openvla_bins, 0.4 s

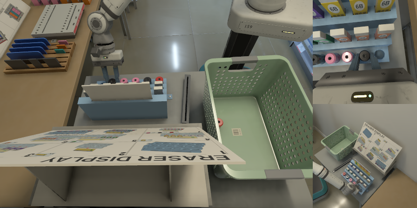R -180 -94 740, 6 85 53, -100 3 6, 30. Camera 1427, -7 -50 -86

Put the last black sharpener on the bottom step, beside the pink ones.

128 128 128 128 128 128 104
